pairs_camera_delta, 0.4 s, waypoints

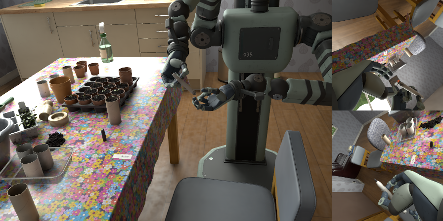R 40 -76 772, 40 57 -72, -67 72 20, 2, tips 15 28 90, 16 47 91, 5 37 53, -9 36 47. L 103 -43 849, -78 -23 -58, 53 -74 -41, 27, tips 12 -20 105, 20 -59 105, 5 -59 105, -9 -34 56. Camera 548, -7 -87 -48

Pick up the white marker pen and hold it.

R: position x=+9 y=+12 z=+14 rotation rx=+4.0 ry=+1.4 rz=-4.6 grip=-2 thumb thumb_x=+1 thumb_y=+5 thumb_z=-2 index index_x=+1 index_y=-5 index_z=-3 middle middle_x=+0 middle_y=+0 middle_z=+0 ring ring_x=+0 ring_y=+0 ring_z=+0 | L: position x=+0 y=+0 z=+0 grip=-1 thumb thumb_x=+0 thumb_y=+0 thumb_z=+0 index index_x=+0 index_y=+1 index_z=+0 middle middle_x=+0 middle_y=+0 middle_z=+0 ring ring_x=+0 ring_y=+0 ring_z=+0
